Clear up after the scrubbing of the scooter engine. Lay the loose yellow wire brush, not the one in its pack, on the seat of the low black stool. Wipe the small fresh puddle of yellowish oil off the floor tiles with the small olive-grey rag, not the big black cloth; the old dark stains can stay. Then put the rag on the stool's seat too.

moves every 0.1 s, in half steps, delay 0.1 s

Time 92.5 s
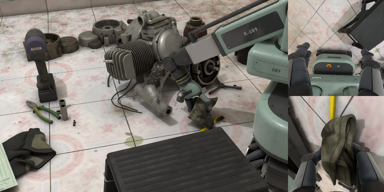C534 R556716546552581473435558549014t500484645i512511643m488518645e542652551 L587593381500600500416500554126t500575645i512426647m488426647e605543395

hold
hold
hold
R498478499502500501500
R496454498501500503500
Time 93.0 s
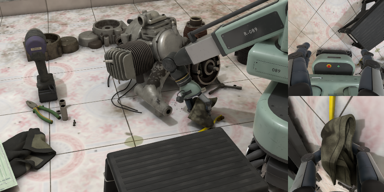C534 R556715546552581474435557549014t500484645i512511643m488518645e542651551 L587593381500600500416500554126t500575645i512426647m488426647e605543395

R493424495500500504500
R489402491500502506500
R478384485498504510500
R466374477496504516500i500483494
R449374471493506521500
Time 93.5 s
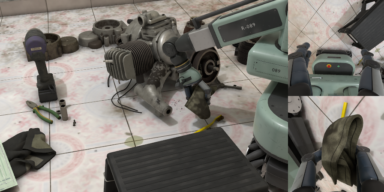C534 R553699544547584473432554550014t500484645i512512644m488518645e543638549 L587593381500600500416500554126t500575645i512426647m488426647e605543395

R434380466492508525500t500527486
R418392464492508531500
R403404462490510535500i500482493m500482493
R390420461488510539500
R382434462485512541500i500481492
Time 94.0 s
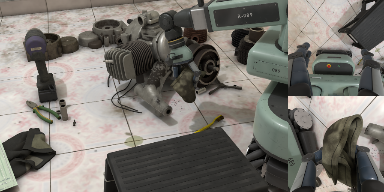C534 R537676537528590467425542551014t500485645i512513645m488519645e542616546 L587593381500600500416500554126t500575645i512426647m488426647e605543395

R374450463484512543500t500526486i500480492
R369466466484512543500
R366484469485512546500
R365500470485512546500i500479491
R364516472485512546500m500481493
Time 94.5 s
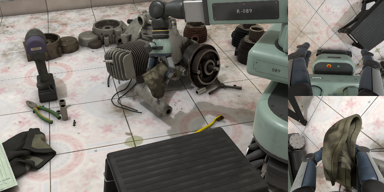C534 R507669530494590456419522555014t500486644i512514646m488519646e533609545 L587593381500600500416500554126t500575645i512426647m488426647e605543395

R365530475486512544500
R368544480484512543500
R371554483485512541500
R373564487486510540500
R377574488485510537500
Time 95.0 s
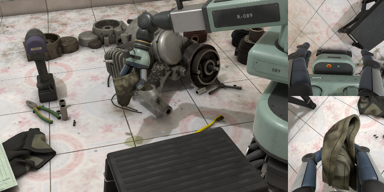C534 R480677525466579449420505560013t500487644i512515647m488520646e522621547 L587593381500600500416500554126t500575645i512426647m488426647e605543395

R384584493484508533500
R393596497485508531500
R406608502487506525500
R423618503488506519500
R442620498492504514500
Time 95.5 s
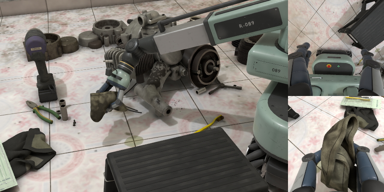C534 R458696525450565443423496563013t500487643i512515647m488520646e509645550 L587593381500600500416500554126t500575645i512426647m488426647e605543395

R459616490
R469598481
R474580474i500477489
R478560476
R481542479t500523488i500478490
